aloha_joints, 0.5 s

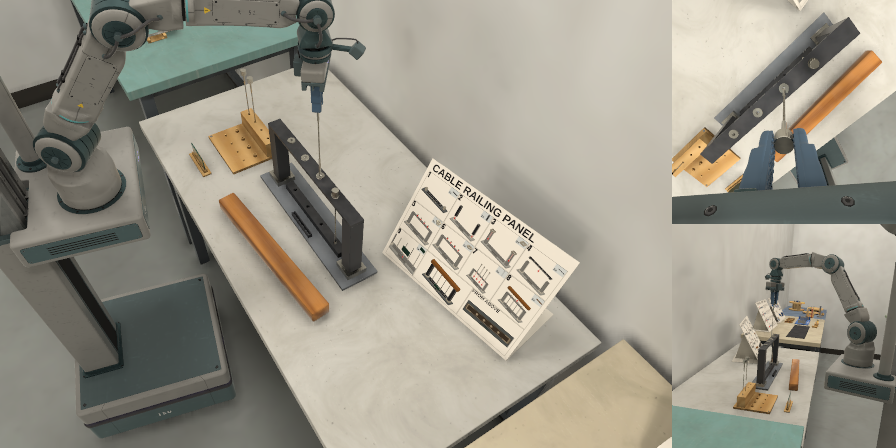R joints 25 29 18 70 -9 82 -164, 610 -139 450, 0 0 -100, -41 -91 0, 16. Torso joints 604. Base. Camera 350 -1079 1220, 19 60 -77, 95 -31 0
[0.441, 0.513, 0.311, 1.226, -0.152, 1.423, -2.869, 0.15, 0.604, 0.000, 0.000, 0.000]

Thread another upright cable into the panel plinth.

[0.436, 0.515, 0.301, 1.250, -0.148, 1.396, -2.870, 0.07, 0.604, 0.000, 0.000, 0.000]
